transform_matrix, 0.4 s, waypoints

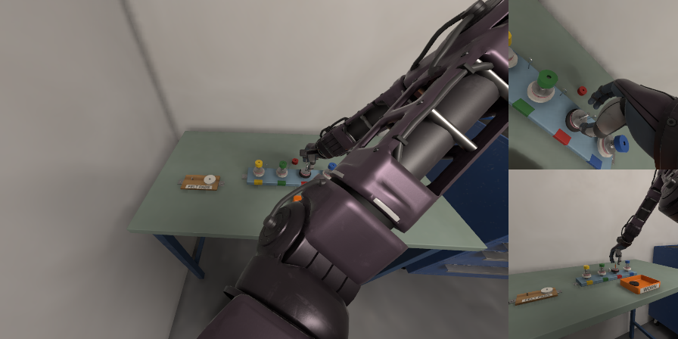R 130 -558 937, 1 0 -100, 48 -88 1, 35, tips 13 15 104, 20 63 105, 5 63 105, -8 34 55, -18 33 50. Base. Head -61 46. Camera 87 -73 1370, 34 -61 -72, -88 -48 0
matrix: 0.877 0.481 0.008 0.130 0.481 -0.877 -0.004 -0.558 0.005 0.007 -1.000 0.937; gripper: 0.035; thumb: 0.013 0.015 0.104; index: 0.020 0.063 0.105; middle: 0.005 0.063 0.105; ring: -0.008 0.034 0.055; little: -0.018 0.033 0.050
base: 0.000 0.000 0.000
head: -1.067 0.803

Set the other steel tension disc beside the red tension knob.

matrix: 0.877 0.481 0.006 0.130 0.481 -0.877 0.000 -0.558 0.005 0.003 -1.000 0.906; gripper: 0.036; thumb: 0.013 0.016 0.104; ring: -0.008 0.034 0.056
